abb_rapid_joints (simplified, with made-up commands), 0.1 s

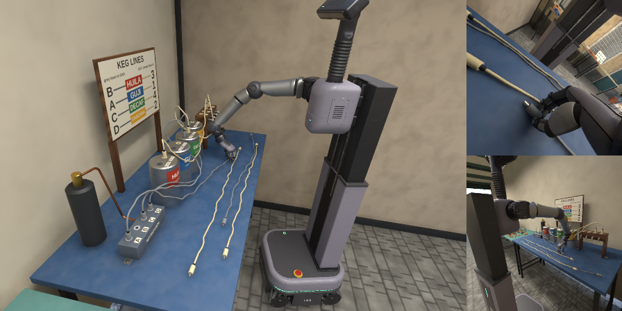R joints 86 25 25 53 -19 -73 -150, 440 -239 13, -4 -8 -100, -81 58 -2, 9, tips 13 27 104, 19 51 105, 5 47 105, -8 35 49. Torso joints 809. Base. Camera 557 1019 726, -9 -87 -48, -100 8 5
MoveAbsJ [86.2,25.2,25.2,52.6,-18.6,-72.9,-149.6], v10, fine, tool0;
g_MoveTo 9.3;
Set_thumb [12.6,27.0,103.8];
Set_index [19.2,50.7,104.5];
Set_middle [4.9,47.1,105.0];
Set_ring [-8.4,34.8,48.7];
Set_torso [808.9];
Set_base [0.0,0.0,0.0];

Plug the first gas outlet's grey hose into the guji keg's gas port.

MoveAbsJ [88.6,26.0,24.9,55.6,-18.9,-72.2,-149.1], v150, fine, tool0;
g_MoveTo 0.0;
Set_thumb [13.6,40.7,99.4];
Set_index [18.4,45.1,102.6];
Set_middle [4.6,40.2,101.5];
Set_ring [-8.4,35.3,48.1];
Set_base [-0.1,0.2,0.0];
